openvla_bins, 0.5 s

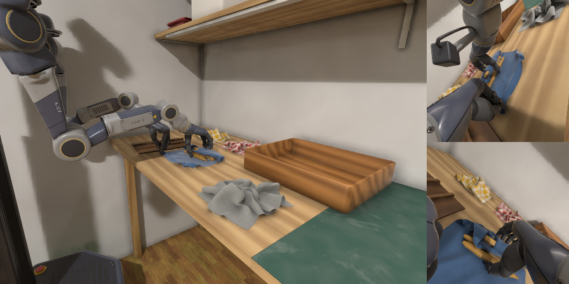R -62 36 945, 13 91 39, 72 -35 59, 61, tips 16 10 125, 21 85 125, 4 87 125, -12 83 122, -27 84 109. L -218 30 954, 5 96 27, -100 4 2, 0, tips 13 -48 122, 22 -48 125, 3 -46 125, -13 -47 122, -28 -49 109. Base. Camera 1070, 1 -96 -27

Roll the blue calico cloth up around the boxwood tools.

128 128 128 128 128 128 114 128 128 129 128 127 128 128 127 128 128 126 128 128 126 128 128 128 128 128 128 128 0 128 128 128 128 128 128 128 128 128 128 128 128 128 128 128 128 128 128
